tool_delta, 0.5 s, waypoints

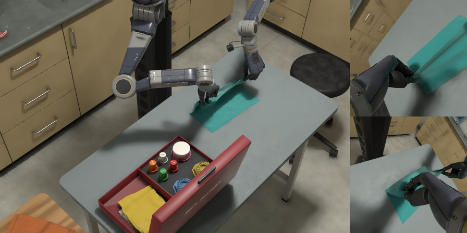R 121 1475 1411, -5 98 -17, 32 18 93, 0, tips 16 43 122, 23 57 125, 6 56 125, -10 43 56, -22 42 51. L 318 1470 1559, -16 96 24, -54 -28 79, 0, tips 15 -41 125, 25 -49 125, 3 -47 125, -10 -42 56, -22 -42 51. Base. Camera 2353, 0 74 67, 100 0 0

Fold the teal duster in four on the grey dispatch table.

R459477530520498491500t502513494i498491496m500491495r499500500l501499501 L495443521502501500500t502476490i495512495m502511494r500500500l501500500 B500500500
